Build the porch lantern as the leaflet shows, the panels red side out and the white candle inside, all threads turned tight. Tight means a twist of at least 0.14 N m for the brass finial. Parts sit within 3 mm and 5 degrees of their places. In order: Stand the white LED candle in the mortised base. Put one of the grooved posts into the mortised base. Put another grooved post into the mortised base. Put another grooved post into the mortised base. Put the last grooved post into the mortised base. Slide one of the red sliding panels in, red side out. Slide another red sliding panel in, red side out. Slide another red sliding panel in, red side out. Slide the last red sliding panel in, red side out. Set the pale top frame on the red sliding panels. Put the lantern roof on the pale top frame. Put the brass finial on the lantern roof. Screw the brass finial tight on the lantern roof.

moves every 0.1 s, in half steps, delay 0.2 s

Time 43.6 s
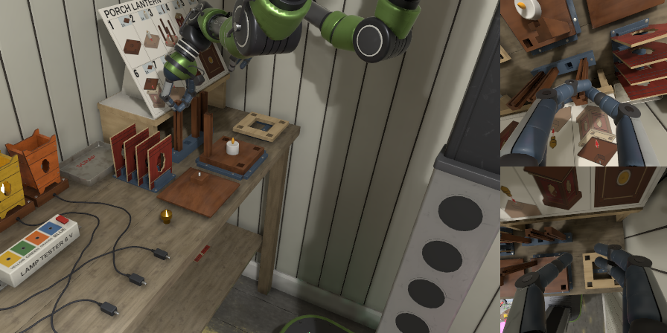C534 R497606554462591518543500590031t500475645i512524647m488524647e581564494 L459619510490599511425500434000t500509643i512502642m488483647e512547437

hold
hold
hold
L521498506502516502500
L540498514502532502500
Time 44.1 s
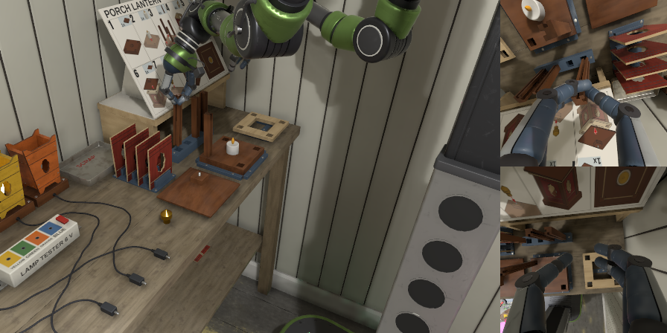C534 R497606554462591518543500590031t500475645i512524647m488524647e581564494 L459617510490599511425500433000t500509643i512503642m488483647e512547437

L556498518504544504500
L561498519505546505500
L563498519505546505500
L563498521505548505500
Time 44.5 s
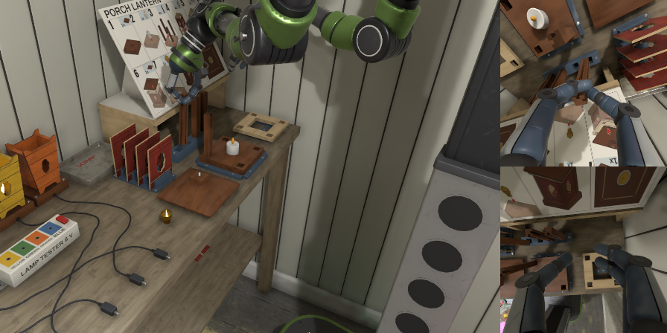C534 R497606554462591518543500590031t500475645i512524647m488524647e581564494 L466617513491599514415500448000t500509643i512503642m488483647e517551433

L561498519505548505500t500486493m500522490
L560500517507548505500
L562498515506548503500
L562498513506546503500
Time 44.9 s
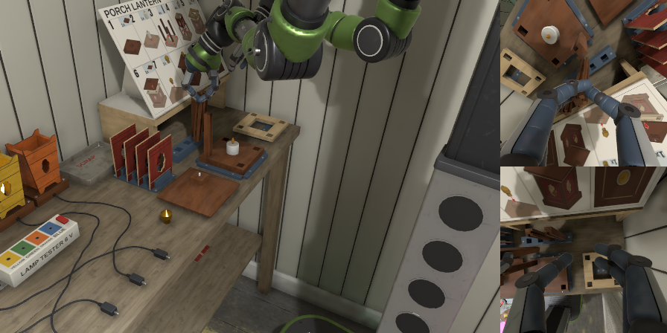C534 R497606554462591518543500590031t500475645i512524647m488524647e581564494 L476617517492598519404497474000t500509643i512503642m488483647e522555427

L564498511504546504500
L564500511505546505500
L563500509505548505500
L563502505505548505500
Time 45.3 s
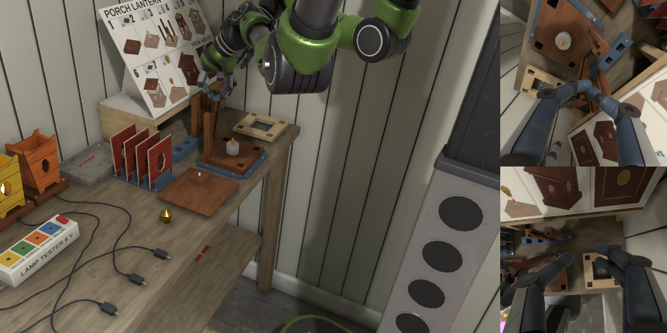C534 R497606554462591518543500590031t500475645i512524647m488524647e581564494 L487617520496597523400496501000t500509643i512503642m488483647e526559421

L564500501504548504500
L564500497506546503500
L563502491506546503500
L561502485507546505500
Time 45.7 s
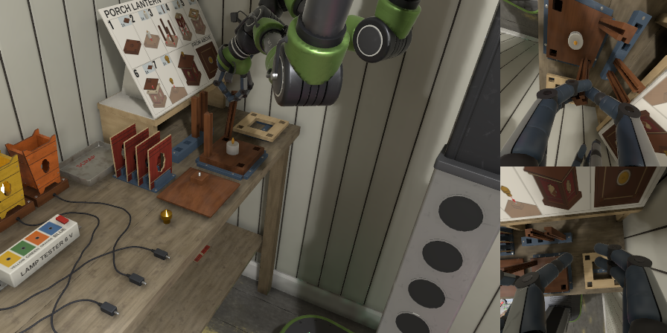C534 R497606554462591518543500590031t500475645i512524647m488524647e581564494 L498617521500597526405492529000t500509643i512503642m488483647e530561415

L560504477505548505500
L557504471505548505500
L546506466504544504500t500486494m500522490
L538506463504540504500
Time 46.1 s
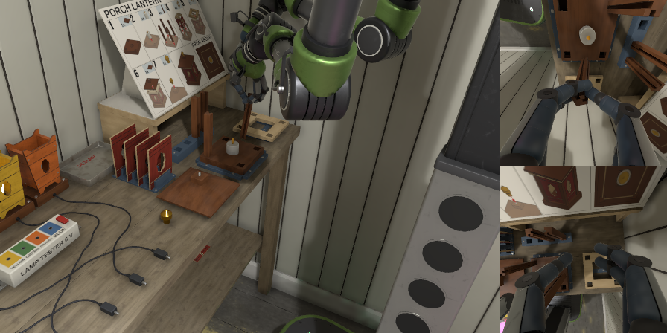C534 R497606554462591518543500590031t500475645i512524647m488524647e581564494 L509618518505596528417488554000t500509643i512503642m488483647e532564406

L530506462504534502500
L522506463504530502500
L513504474502520502500
L506500485
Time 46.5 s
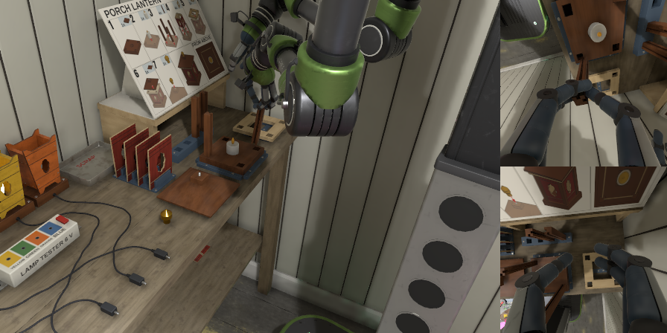C534 R497606554462591518543500590031t500475645i512524647m488524647e581564494 L515619513509595529431485571000t500510644i512503642m488483647e533566397

hold
hold
hold
hold
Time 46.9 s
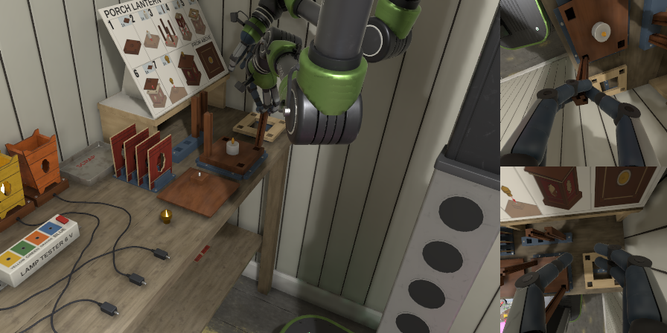C534 R497606554462591518543500590031t500475645i512524647m488524647e581564494 L516619510510595529437484576000t500510644i512503642m488483647e533566395

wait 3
L496506502502500500500
L493512505504500502500
L493516505
L496512500
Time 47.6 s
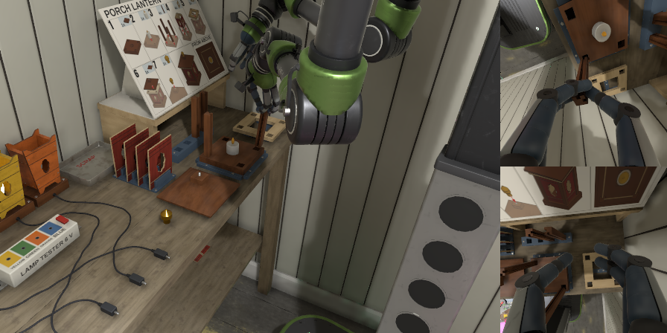C534 R497606554462591518543500590031t500475645i512524647m488524647e581564494 L516620511511595529436484575000t500510644i512503642m488483647e533566395

L499508494
L503504488t500486494m500523489
L506500483
L506498485498500498500
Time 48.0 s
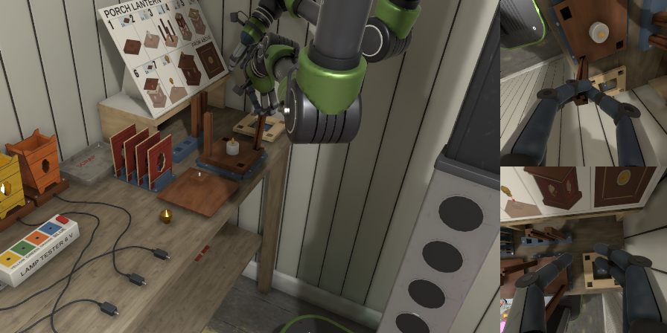C534 R497606554462591518543500590031t500475645i512524647m488524647e581564494 L515622511510595530436483575000t500510644i512503642m488483647e533566395

L502500498492500497500
L496500515483500494500
L491500525479500492500
L488500532477500491500
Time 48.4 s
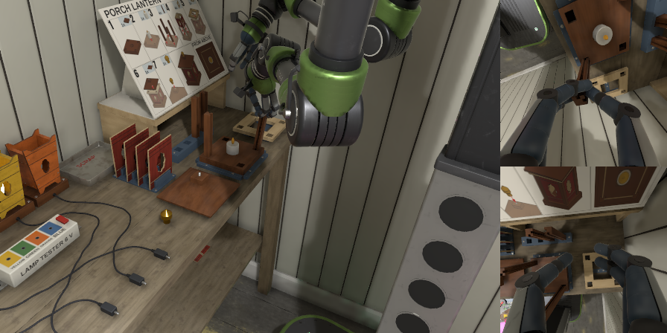C534 R497606554462591518543500590031t500475645i512524647m488524647e581564494 L516622510511595528436485576000t500510644i512503642m488484647e532566397

L490500531477500491500
L489500529477500493500
L492506521483500494500
L495512513
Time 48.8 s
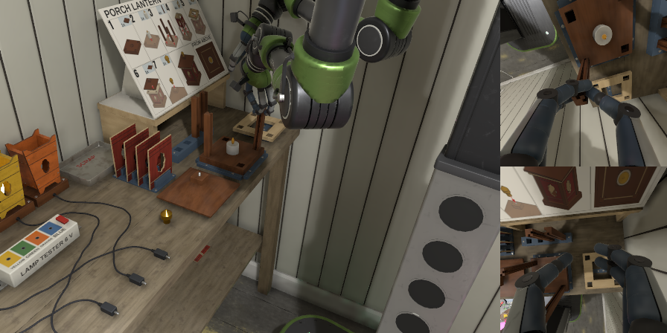C534 R497606554462591518543500590031t500475645i512524647m488524647e581564494 L514623515516598515436499577000t500510644i512503642m488484647e530563409

L498518502
L500520500
hold
L500506498
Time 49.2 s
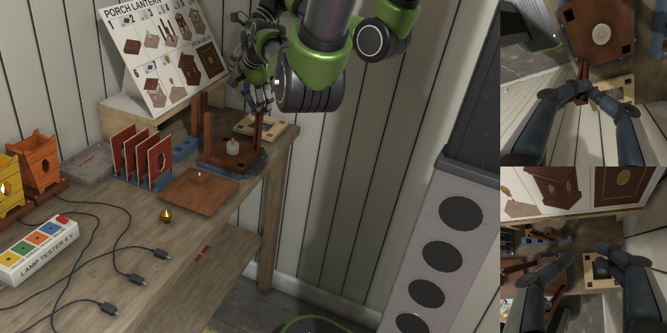C534 R497606554462591518543500590031t500475645i512524647m488524647e581564494 L513625518518598509436505577000t500510644i512503642m488484646e529562414

hold
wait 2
Lt500490496i500503498m500518492
Lt500497499i500501499m500506498
L502498496t500501500i500499500m500499500
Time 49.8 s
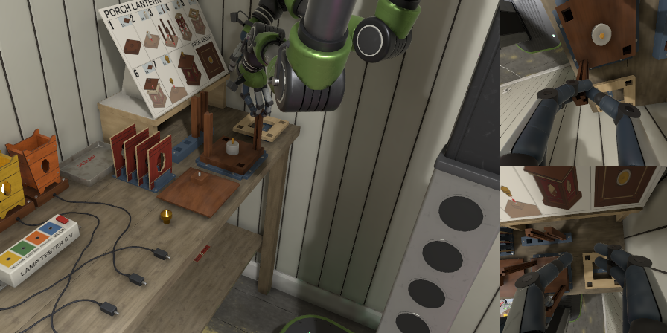C534 R497606554462591518543500590031t500475645i512524647m488524647e581564494 L513627518518598509436504577000t500510644i512503642m488484646e529562414

Lt500502500i500498500m500498500
Lt500503500i500496500m500497500
L500496498t500504500i500495501m500497500
L500480498t500511501i500482503m500490500
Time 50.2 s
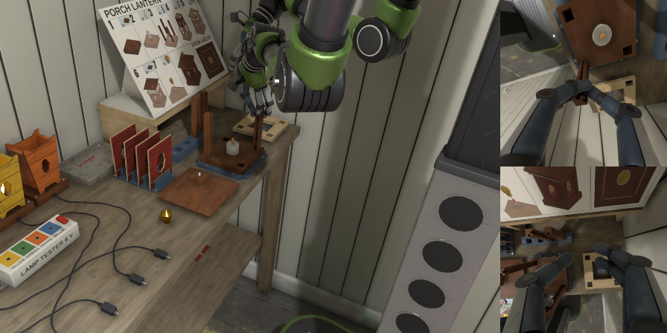C534 R497606554462591518543500590031t500475645i512524647m488524647e581564494 L513627517518598509436504577004t500512644i512502642m488480647e529562414

L496460500t500511501i500479504m500493500
L477446511504500502500i500481504m500497500
L453446526506498501500m500502499
L420460543508498499500i500494501m500503500
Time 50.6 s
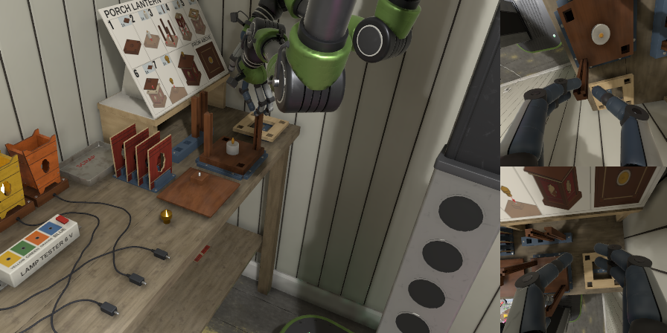C534 R497606554462591518543500590031t500475645i512524647m488524647e581564494 L512622518517598510436504577029t500523645i512482646m488473647e529562414

L398478556508498499500t500501500m500502500
L384490562510496499500
L382494562510496501500
L386494560512496501500
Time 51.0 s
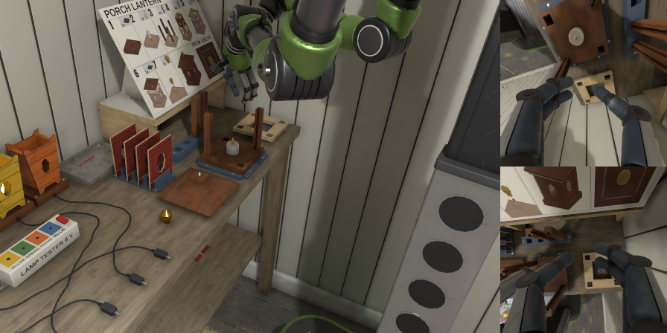C534 R497606554462591518543500590031t500475645i512524647m488524647e581564494 L497617527518597514435501576032t500525645i512477647m488476647e523557423

L392494557510498501500
L407496547510498501500
L426496539508498501500
L454496521
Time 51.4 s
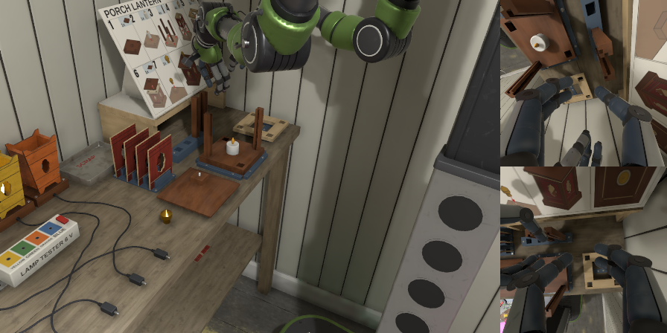C534 R497606554462591518543500590031t500475645i512524647m488524647e581564494 L478616538518596520434497575032t500525645i512476647m488476647e513549435

L477496509
hold
hold
hold
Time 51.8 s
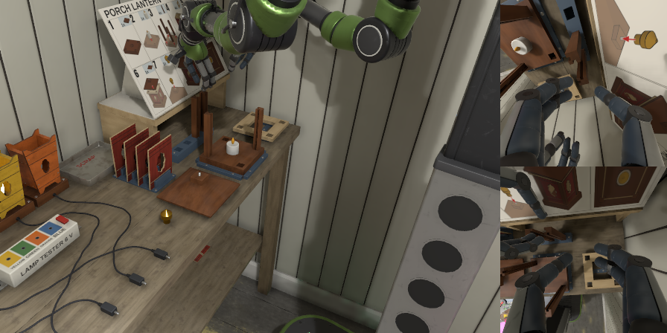C534 R497606554462591518543500590031t500475645i512524647m488524647e581564494 L472616542518596522433495574032t500525645i512476647m488476647e509545439

hold
L502522498
L502546500
L504560498
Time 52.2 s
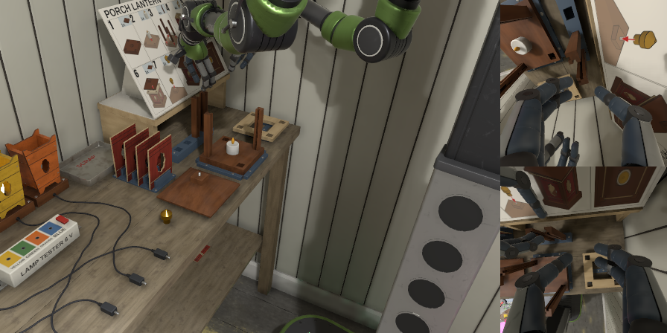C534 R497606554462591518543500590031t500475645i512524647m488524647e581564494 L472617542517596522433495574032t500525645i512476647m488476647e509545439

L502554498
L502534496502500502500
L502516496
hold
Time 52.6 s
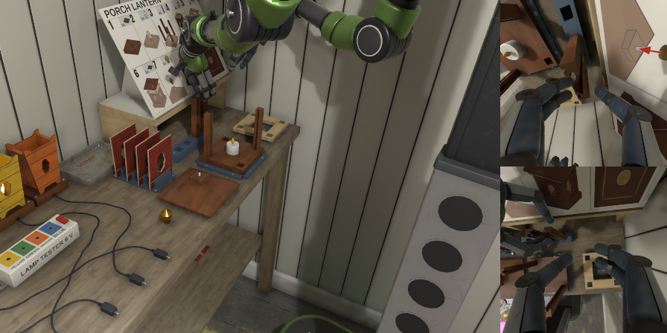C534 R497606554462591518543500590031t500475645i512524647m488524647e581564494 L472626542517596522433495574032t500525645i512476647m488476647e508541443

hold
hold
Lt500495500i500505500m500505500
hold
Lt500495500i500505500m500505500
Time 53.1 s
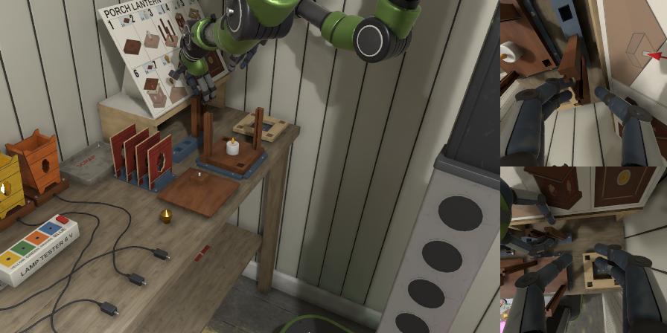C534 R497606554462591518543500590031t500475645i512524647m488524647e581564494 L472627542517596523433494574032t500525645i512476647m488476647e508541443

Lt500495500i500505500m500505500
Lt500495500i500505500m500505500
Lt500495500i500505500m500505500
Lt500495500i500505500m500505500
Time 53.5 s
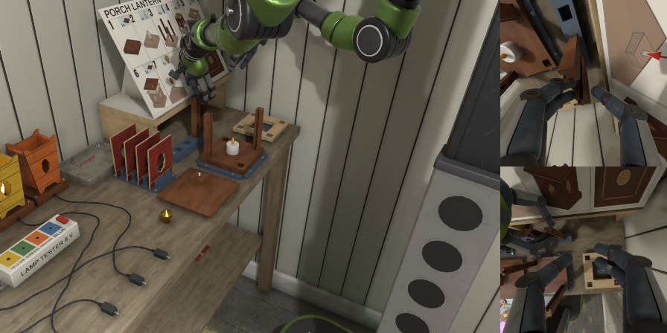C534 R497606554462591518543500590031t500475645i512524647m488524647e581564494 L472627542517596523433494574019t500518645i512483647m488482647e508541443

Lt500495500i500505500m500506500
Lt500501500i500505500m500501500
Li500505500m500500499
Li500505500
